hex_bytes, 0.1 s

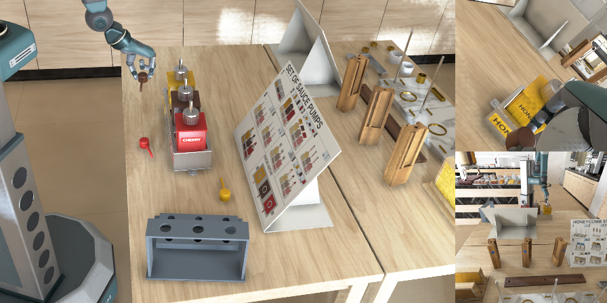R -213 771 1275, 0 100 0, 95 0 30, 13, tips 20 27 124, 15 64 125, 7 45 63. Base. Camera 1723, 4 64 77, 100 -7 0

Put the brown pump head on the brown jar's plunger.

7618B674F8077F983FFEE800800800800800800800800800800800800
